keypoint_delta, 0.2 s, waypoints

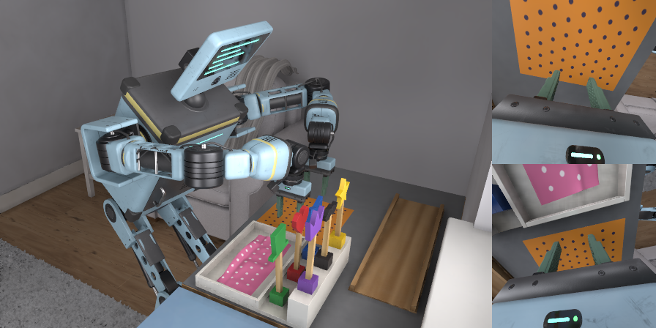R 141 710 1146, 0 100 0, -86 0 51, 52. L 247 711 1317, 2 100 -1, -85 2 53, 52. Base. Camera 774, 1 42 91, 100 -1 0

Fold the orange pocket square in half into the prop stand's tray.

R510500511 L511501508498499505498501505 B500500500
